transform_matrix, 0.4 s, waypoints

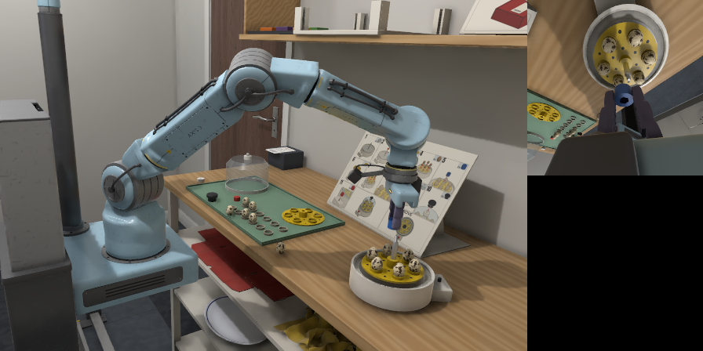R 498 -423 166, 0 1 -100, -58 -82 -1, 22. Base. Camera -208 -975 514, 53 80 -30, 84 -54 4
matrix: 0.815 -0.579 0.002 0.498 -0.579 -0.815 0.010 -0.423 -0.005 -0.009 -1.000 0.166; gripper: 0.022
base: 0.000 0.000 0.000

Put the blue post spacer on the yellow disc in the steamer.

matrix: 0.820 -0.573 0.006 0.496 -0.573 -0.820 0.003 -0.434 0.003 -0.006 -1.000 0.166; gripper: 0.018
